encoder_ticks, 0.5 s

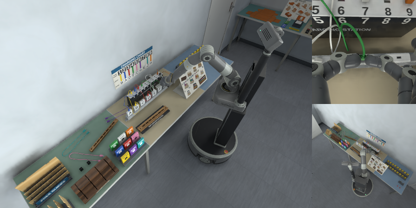R joints -29 41 -14 108 105 -23 33, 715 84 129, 58 -29 -77, -38 -92 6, 6, tips 0 -17 158, 30 94 176, 0 11 160, -30 94 176. Torso joints 797. Base. Camera 175 1356 1442, 27 -59 -76, -91 -42 0
1712,2515,1890,3274,3245,1790,2420,6,0,-17,158,30,94,176,0,11,160,-30,94,176,797,0,0,2048

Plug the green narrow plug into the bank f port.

1988,2531,2183,3138,3687,1595,1952,0,0,-9,153,30,95,176,0,-4,151,-30,95,176,797,0,0,2048
